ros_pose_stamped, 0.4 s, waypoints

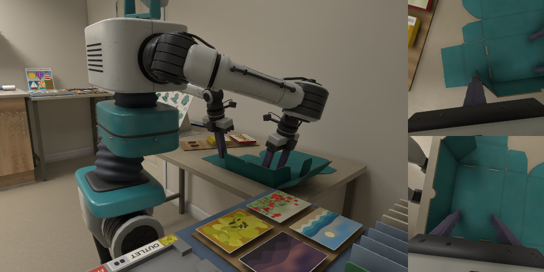R 514 -113 17, -4 25 -97, 99 14 0, 92. L 428 81 46, 24 4 -97, 15 -99 0, 0. Base. Camera -242 -797 415, 53 81 -26, 84 -54 2
right_pose: {position: {x: 0.5145, y: -0.1130, z: 0.0173}, orientation: {x: -0.650, y: -0.749, z: -0.085, w: 0.097}}
right_gripper: {position: 0.0924}
left_pose: {position: {x: 0.4277, y: 0.0814, z: 0.0455}, orientation: {x: -0.990, y: -0.073, z: -0.120, w: 0.009}}
left_gripper: {position: 0.0000}
base: {forward: 0.0000, left: 0.0000, turn_left: 0.000}

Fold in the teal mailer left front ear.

right_pose: {position: {x: 0.5124, y: -0.1137, z: 0.0047}, orientation: {x: -0.648, y: -0.751, z: -0.083, w: 0.098}}
right_gripper: {position: 0.0925}
left_pose: {position: {x: 0.4457, y: 0.0358, z: 0.0372}, orientation: {x: -0.990, y: -0.072, z: -0.120, w: 0.008}}
base: {forward: 0.0002, left: 0.0001, turn_left: 0.000}
